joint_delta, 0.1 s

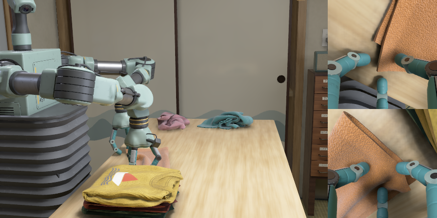R joints 93 29 -108 106 -118 88 31, 468 -119 841, 0 0 -100, -94 -34 0, 46, tips 0 -31 146, 27 16 146, -27 16 146. L joints 86 34 -102 134 -136 98 48, 354 115 838, 7 -3 -100, 91 -41 7, 43, tips 0 30 146, 26 -15 146, -26 -15 146. Torso joints 323. Base. Camera 779 -1281 1290, -19 96 -20, 98 19 -3

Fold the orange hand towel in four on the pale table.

R499499500499499499500499t500499500i500499500m500500500 L498498499496500499499501t500500500i500500500m500500500 B500500500
